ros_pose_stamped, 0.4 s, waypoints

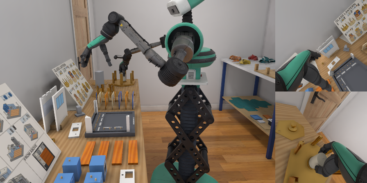R 552 -431 85, -1 0 -100, 60 -80 0, 41, tips 15 19 124, 24 73 125, 6 75 125, -9 38 59, -21 39 53. L 398 447 336, -1 0 -100, -99 -14 1, 96, tips 15 12 123, 21 -106 124, 4 -106 125, -13 -107 122, -28 -104 102. Base. Camera -20 1393 513, 23 -93 -30, -97 -23 -2
right_pose: {position: {x: 0.5525, y: -0.4311, z: 0.0851}, orientation: {x: -0.949, y: -0.316, z: 0.002, w: 0.002}}
right_gripper: {position: 0.0405}
right_thumb: {thumb_x: 0.0152, thumb_y: 0.0186, thumb_z: 0.1241}
right_index: {index_x: 0.0242, index_y: 0.0734, index_z: 0.1253}
right_middle: {middle_x: 0.0065, middle_y: 0.0750, middle_z: 0.1252}
right_ring: {ring_x: -0.0093, ring_y: 0.0380, ring_z: 0.0588}
right_little: {little_x: -0.0209, little_y: 0.0392, little_z: 0.0528}
left_pose: {position: {x: 0.3983, y: 0.4468, z: 0.3363}, orientation: {x: 0.754, y: -0.657, z: -0.006, w: 0.002}}
left_gripper: {position: 0.0960}
left_thumb: {thumb_x: 0.0151, thumb_y: 0.0120, thumb_z: 0.1231}
left_index: {index_x: 0.0211, index_y: -0.1057, index_z: 0.1242}
left_middle: {middle_x: 0.0040, middle_y: -0.1062, middle_z: 0.1253}
left_ring: {ring_x: -0.0125, ring_y: -0.1069, ring_z: 0.1215}
left_little: {little_x: -0.0281, little_y: -0.1044, little_z: 0.1022}
base: {forward: 0.0000, left: 0.0000, turn_left: 0.000}

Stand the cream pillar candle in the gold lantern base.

right_pose: {position: {x: 0.5524, y: -0.4320, z: 0.0758}, orientation: {x: -0.949, y: -0.317, z: -0.004, w: 0.000}}
right_gripper: {position: 0.0258}
right_thumb: {thumb_x: 0.0173, thumb_y: 0.0397, thumb_z: 0.1194}
right_index: {index_x: 0.0228, index_y: 0.0627, index_z: 0.1232}
right_middle: {middle_x: 0.0063, middle_y: 0.0641, middle_z: 0.1222}
right_ring: {ring_x: -0.0094, ring_y: 0.0379, ring_z: 0.0587}
right_little: {little_x: -0.0205, little_y: 0.0393, little_z: 0.0527}
left_pose: {position: {x: 0.3986, y: 0.4472, z: 0.3359}, orientation: {x: 0.754, y: -0.657, z: -0.006, w: 0.002}}
base: {forward: 0.0001, left: 0.0006, turn_left: 0.001}
